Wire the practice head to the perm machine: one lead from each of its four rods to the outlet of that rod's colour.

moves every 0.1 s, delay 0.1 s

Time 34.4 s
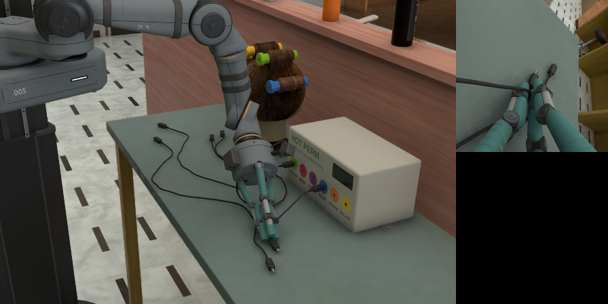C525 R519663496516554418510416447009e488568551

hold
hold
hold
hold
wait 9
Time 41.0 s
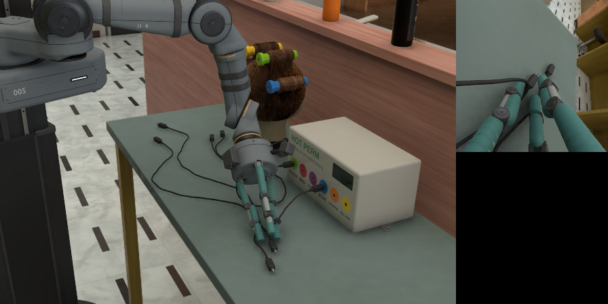C525 R519662495516554417510416447028e488567551

R500499503
R499497507
R498492514
R496488519
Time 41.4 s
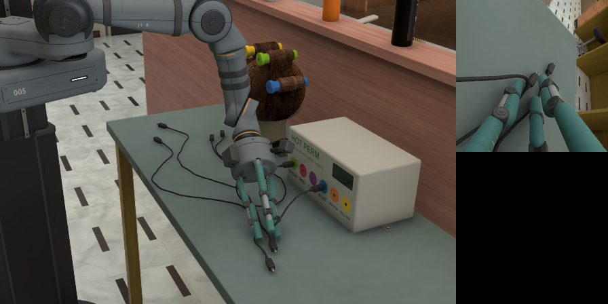C525 R518661498516554418510416447028e488565553

R495487521
R496488520
R497491515
R498495509
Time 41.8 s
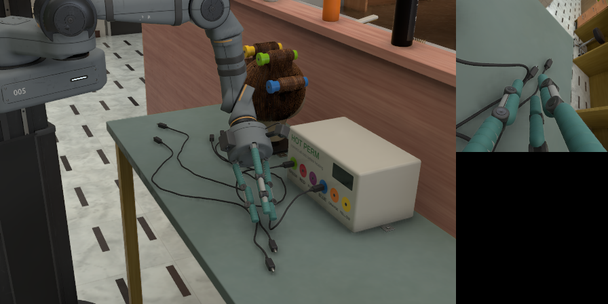C525 R517655507516554418510416447028e486560560

R499498504
R500499501
hold
hold
R500499496500501500500
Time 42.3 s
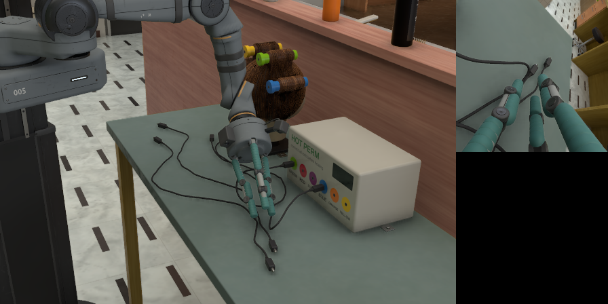C525 R516655508516554418510416447028e486560561

R499497491
R498495484500502500500
R498494481500502500500
R498494483500502500500
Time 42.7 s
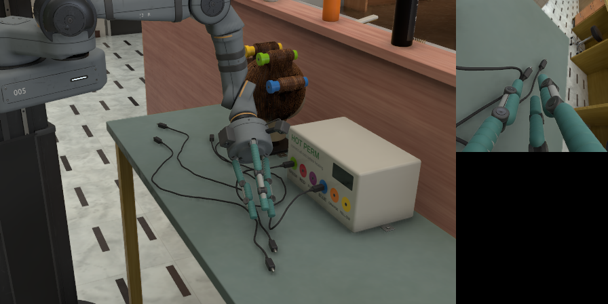C525 R516653502513554417509416446028e487558556

R499496489
R500498495500501500500
hold
hold
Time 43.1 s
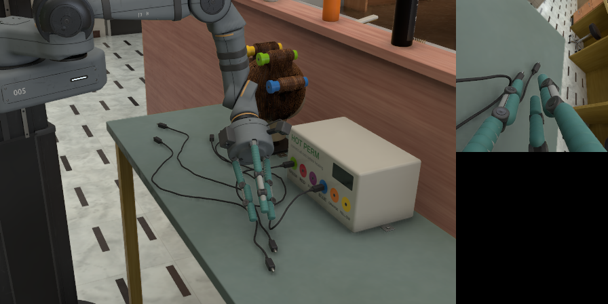C525 R516652499512555417508416446028e487556554

hold
R500503497
R502506494500499500500
R504510490
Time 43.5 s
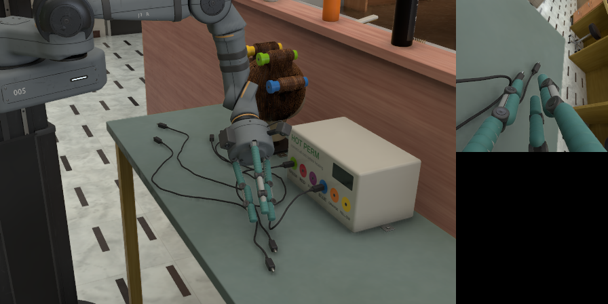C525 R516654497513554417508416446028e488558553

R505513488500499500500
R504514488500499500500
R505512491
R505511495
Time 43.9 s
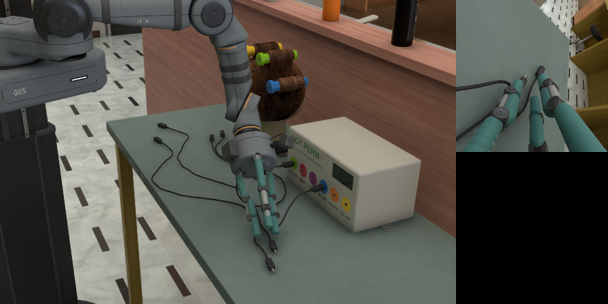C525 R518659493513554417509416446028e489563549

R505510498500499500500
R503509499
R501508498501500500471
R499508497
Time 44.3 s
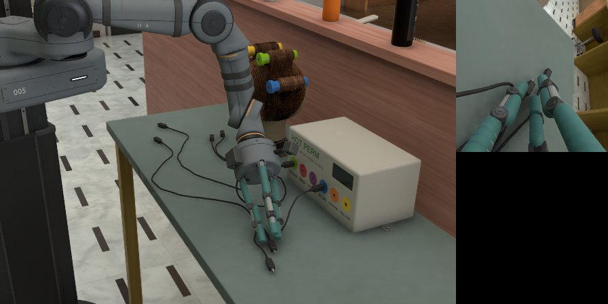C525 R520661493515554417509416447026e489567549

R497507497
R497507497
hold
hold
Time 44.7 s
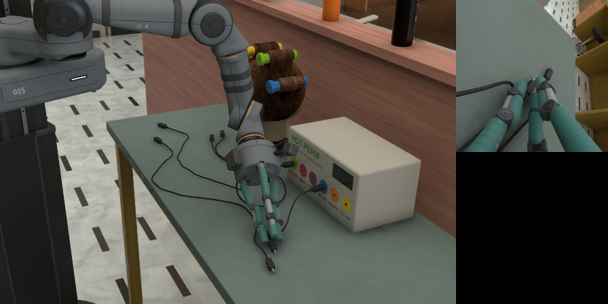C525 R520662493515554417508416447016e489568549

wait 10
R499505498
hold
hold
hold
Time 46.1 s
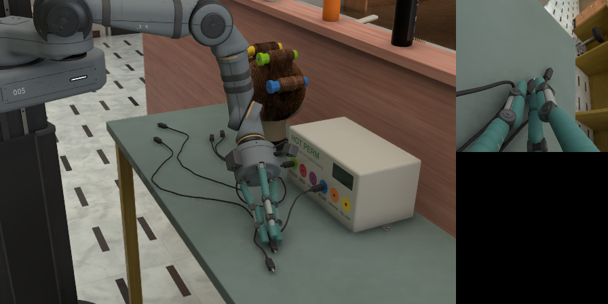C525 R520662492515554417509416447016e489568549

hold
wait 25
R499501499501498501500
R500497499501495501500
R501490499500490501500
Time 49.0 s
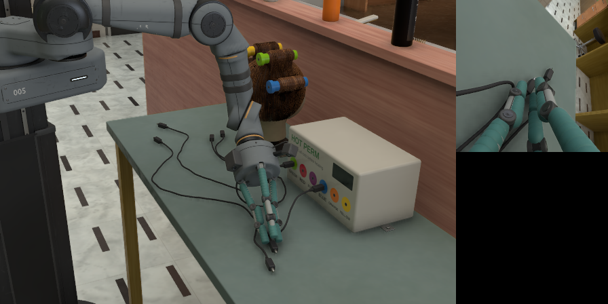C525 R520661492519554418512416447016e488566548

R502485500500486500500
R502485501500483500500
R503487501500482500500
R503488501500482500500
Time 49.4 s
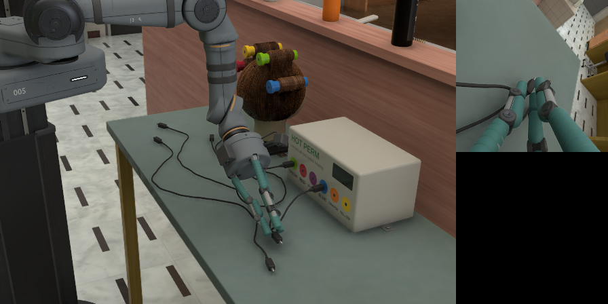C525 R521655492537554425524416451016e484557545

R504488501500482500500
R504488501500482500500
R505488501500482500500
R506488501500482500500
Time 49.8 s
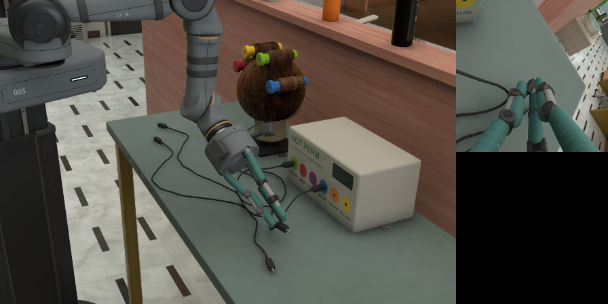C525 R523650493556554438536416459016e478551538

R507489502500482500500
R509490502500482500500
R510492502500482500500
R511494503500482500500
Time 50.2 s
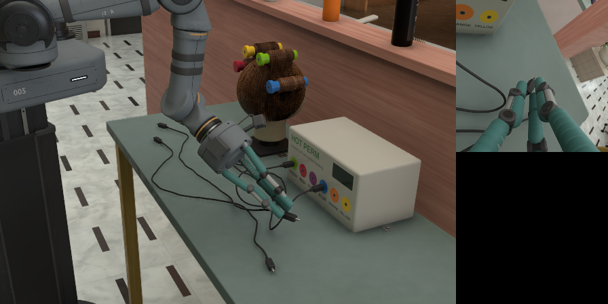C525 R527645494572554457547416472016e474547528

R512496504500482500500
R514498504500482500500
R514500503500482500500
R513502504501482500500
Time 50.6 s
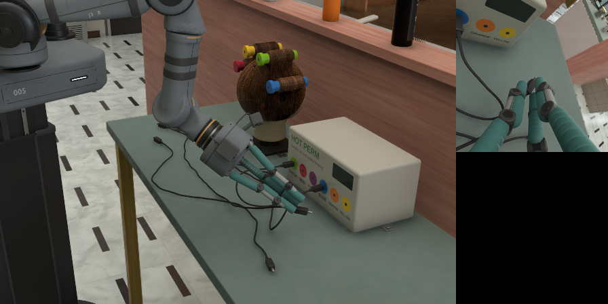C525 R532644495580554474552416484016e472546515

R512503504501481500500
R512503504500481500500
R512503505500482500500
R512504505500482500500
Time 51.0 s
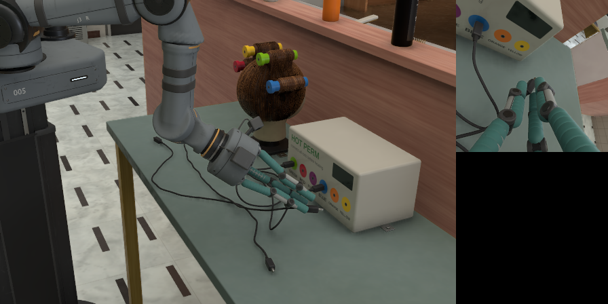C525 R538646498584554500554416500016e470547501

R511505505500482500500
R511505505501482500500
R511505505501481500500
R511506506500482500500
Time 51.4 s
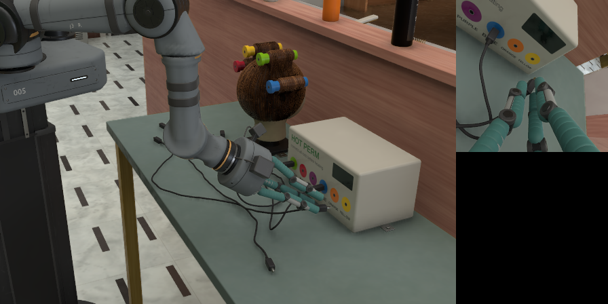C525 R542648500582554520553416513016e469551490

R511505505499485500500
R510505505499489500500
R508503504500493500500
R504502502
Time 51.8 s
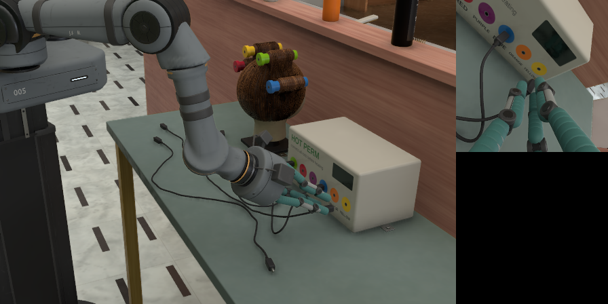C525 R546650502577554534550416522016e470555485

R502500500
hold
hold
hold
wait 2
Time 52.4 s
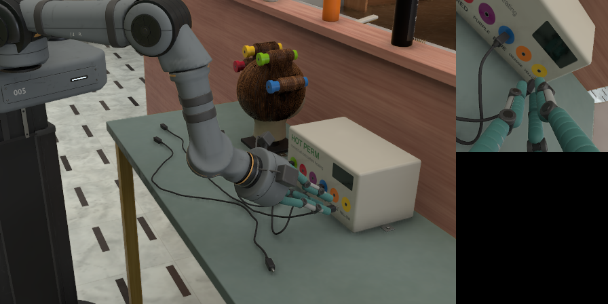C525 R547650502577554534550416522016e470555485

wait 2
R503500502
R506499503500499501500
R508499504
R510499505500499500500
R510500505
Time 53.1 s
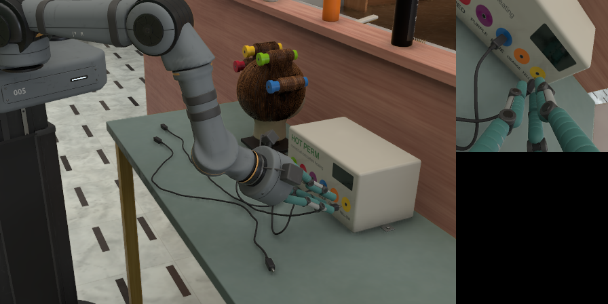C525 R549650504576555535550416523016e471556487

R510500505
R510499507500499499500
R511498509500498498500
R511498510
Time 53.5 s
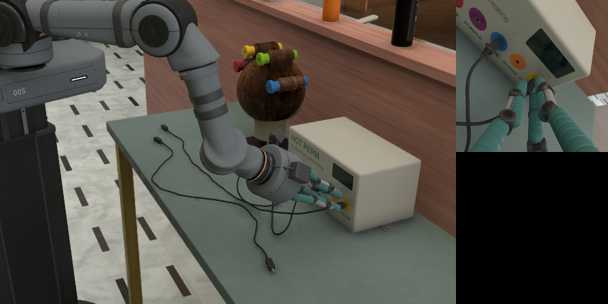C525 R553650505576555536550416523016e473557488

R510497510500499497500
hold
hold
hold
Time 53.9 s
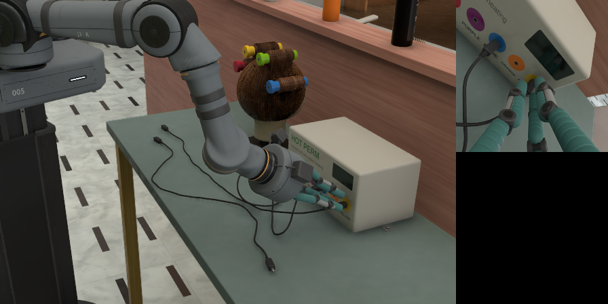C525 R553650505576555535550416524016e473557488

hold
R505498505501499498500
R501499501501500500500
R499500500
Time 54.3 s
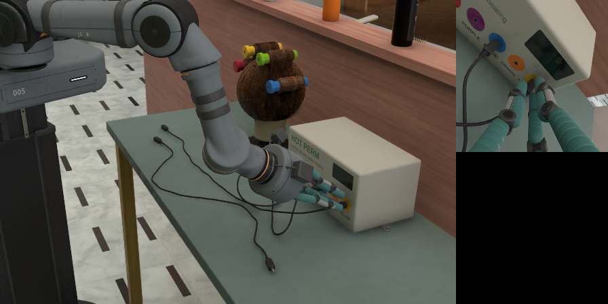C525 R553650505575555535550417523016e473556488

R498500500500500499500
R498500500
hold
hold
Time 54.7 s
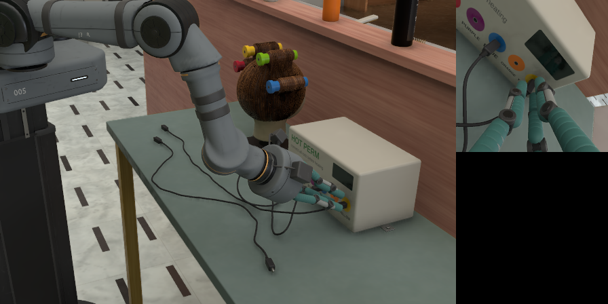C525 R553650505576554535549416523016e473557488

hold
R499499500500500501512
R500499500
R500500500500500500500
hold
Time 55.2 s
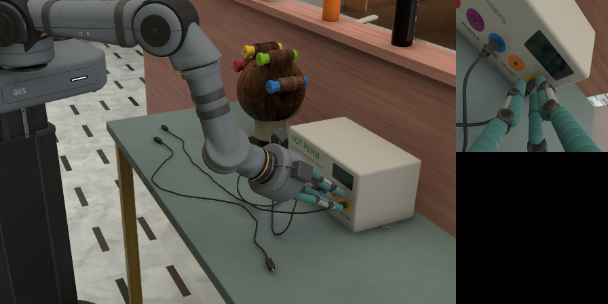C525 R553649505576555535550416523026e473556488

hold
hold
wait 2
R497497498500501500500
R492494496500504500500
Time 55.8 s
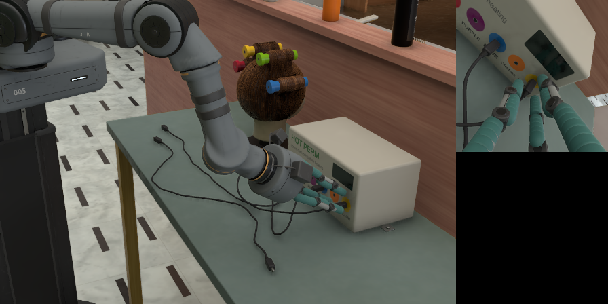C525 R553649505576555535550416523028e473556488

R488492495500509500500
R487491493500513500500
R487492493500516500500
R487494493500517500500
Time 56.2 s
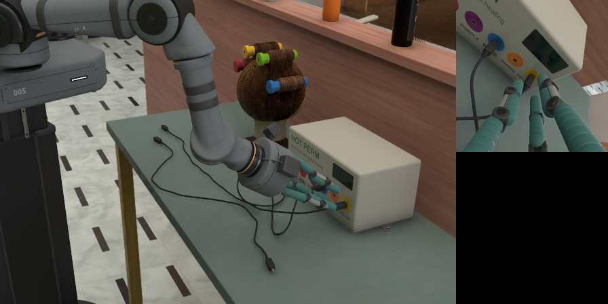C525 R547645502581555521553416514028e471549492

R487496494500518500500
R488496494500518500500
R487496494500519500500
R487496494500519500500
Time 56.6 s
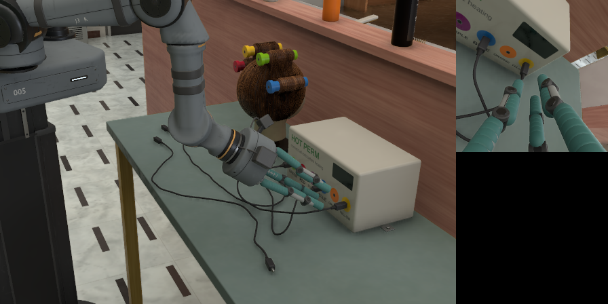C525 R542644500584555501555416501028e471545502

R487497495500519500500
R487498495500518500500
R487499495500518500500
R487499496500518499500
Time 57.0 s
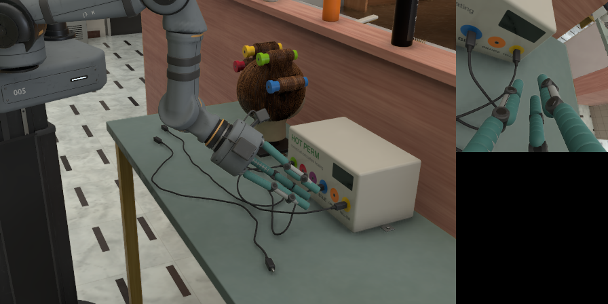C525 R536643498581555479553417486028e472543515

R486500497499519499500
R485501496499519500500
R486502497500519500500
R486502496500519500500
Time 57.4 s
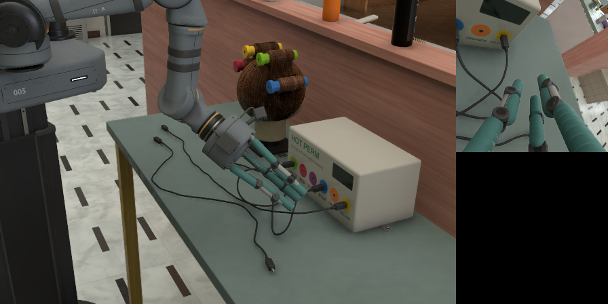C525 R528643495571555456546416471028e473544528

R486503497500518500500
R486504497500518500500
R487506496500519500500
R487507496500519499500
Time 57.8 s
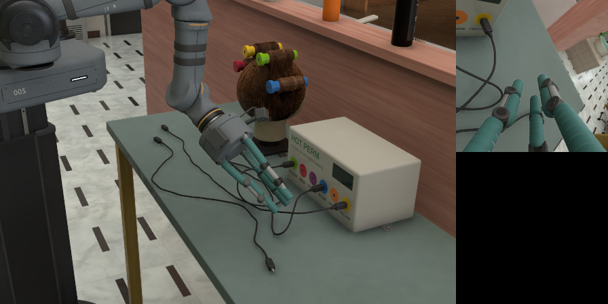C525 R523644494559555440539416461028e475545538

R487509496500518500500
R488509496500518500500
R489511495500519500500
R491512494500518500500
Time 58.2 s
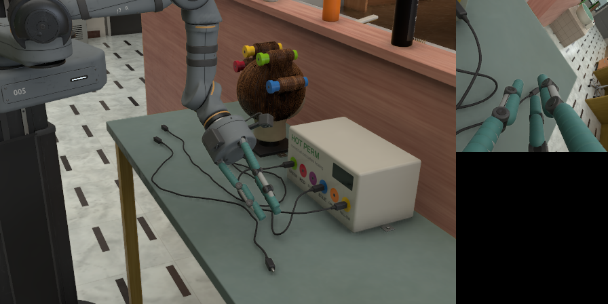C525 R517648492538555425524416451028e480550545

R493512494500517500500
R495511494500515500500
R497510495500510500500
R498508496500506500500
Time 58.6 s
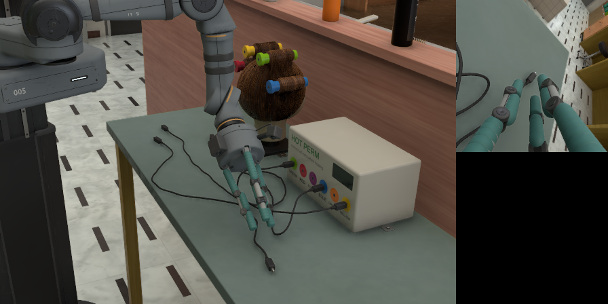C525 R514653490521555419514416447028e485556546

hold
hold
hold
R500500500500500500500
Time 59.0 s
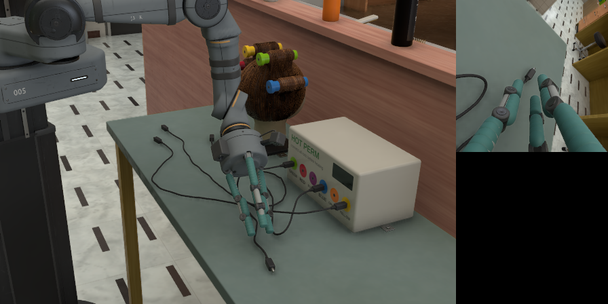C525 R514654489519555418512416447028e485557546

R501501499
R502503495
R503505490
R504510483
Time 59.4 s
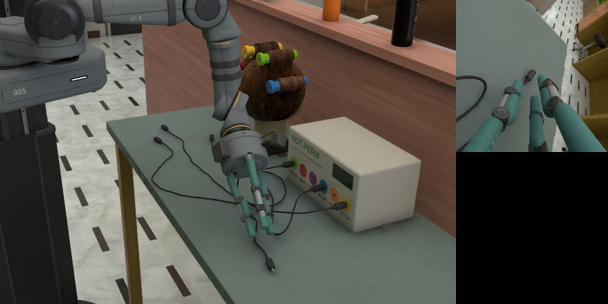C525 R515656486519555418512416447028e486558544

R505514478500501500500
R505514478
R505512482
R503508488
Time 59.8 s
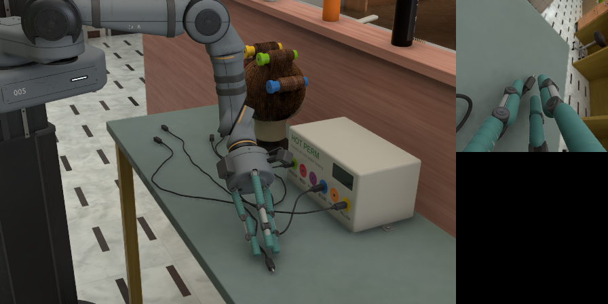C525 R517661477517554418512416447028e487565536

R502505493500499500472
R500504497
R500504498
hold
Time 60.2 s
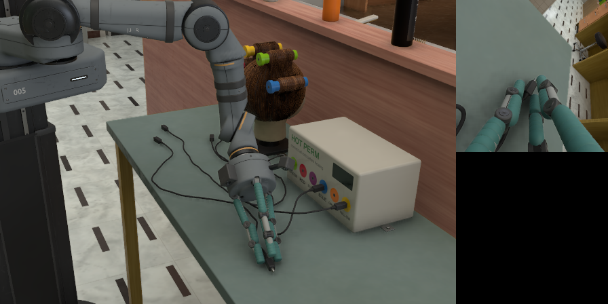C525 R517663477519554418512416447017e487566535

hold
R498501498500501500500
hold
hold
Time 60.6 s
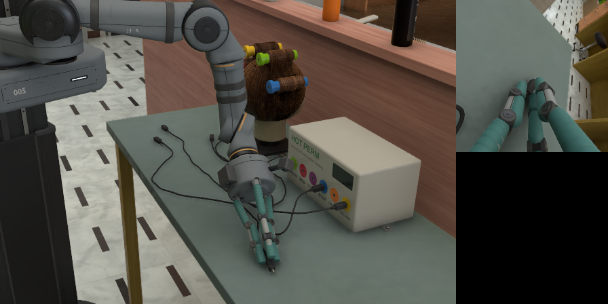C525 R517663476518554418512416447016e487567535

R500501499
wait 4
R500496500500498500500
R500491501500495500500
R501484504500491500500
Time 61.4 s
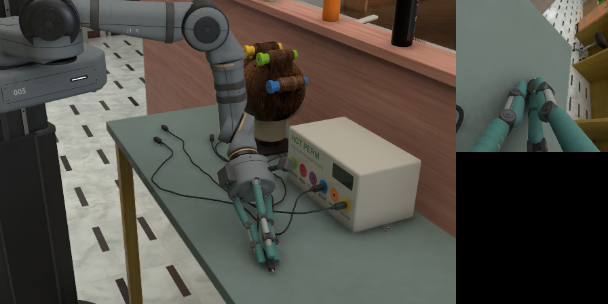C525 R517662476520554418513416447016e486564534

R501479508500487500500
R501478512500484500500
R501481516500483500500
R501484518499483500500
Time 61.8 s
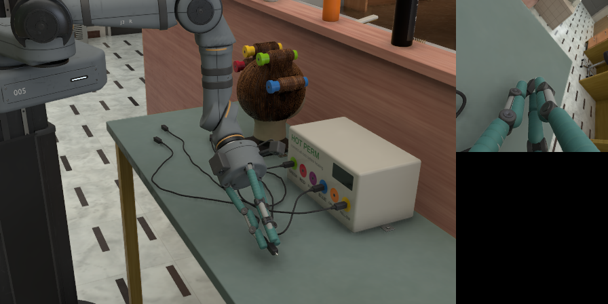C525 R518653480537554425523416451016e481554535

R501487520499483500500
R501489522500483500500e482488503
R500490523500483501500
R501492524500482501500
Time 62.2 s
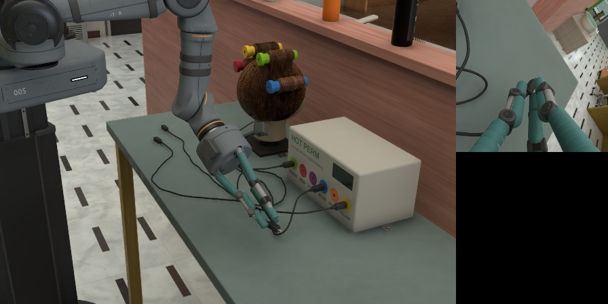C525 R518647490555554436535416459016e474548537

R502494525500482500500
R501496525500482500500
R501497526500482500500
R502498526500482500500
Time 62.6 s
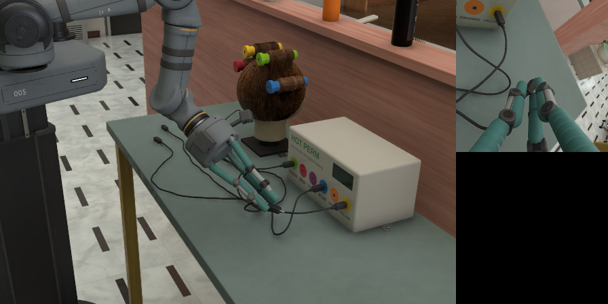C525 R519645502571554455546416472016e469546537

R502499526500482500500
R502499525501483500500
R502500525501483500500
R503501525500482500500
